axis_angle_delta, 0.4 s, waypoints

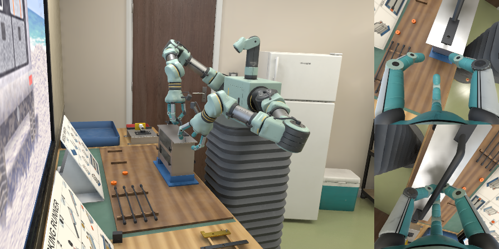R 403 2 264, -1 15 -99, 100 -3 -1, 0, tips 0 -7 145, 5 2 146, -5 2 145. L 404 219 240, 22 -62 -75, -69 -64 33, 56, tips 0 36 146, 31 -18 146, -31 -18 147. Base. Camera 831 1426 611, -31 -92 -23, -95 31 4

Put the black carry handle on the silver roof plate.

right position: 0.0 0.1 -0.5; rotation: -0.82 0.57 0.00 0.6; gripper: 3.5; thumb: 0.0 2.4 -1.7; index: -3.2 -1.8 -3.0; middle: 3.0 -1.7 -2.8
left rotation: -0.43 -0.61 -0.66 0.1; gripper: 5.7; thumb: 0.0 0.0 0.0; index: 0.0 0.0 0.0; middle: 0.0 0.0 0.0
base: 0.0 0.0 0.0
